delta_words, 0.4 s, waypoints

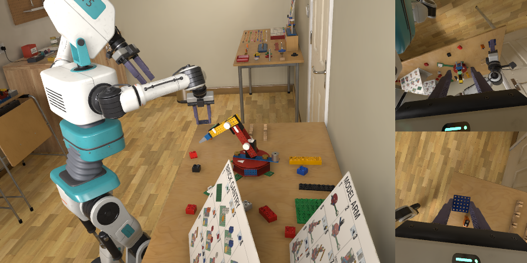R -45 735 1695, 2 96 27, 100 -1 -5, 51. L -266 444 1534, 55 80 -23, 38 1 93, 60. Base. Camera 1607, -4 42 91, 99 10 0

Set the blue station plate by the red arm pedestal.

R left 41 up 78 near 114 tipnear 1 ccw 9 tipleft 1 close 10 L right 0 tipaway 0 B500500500
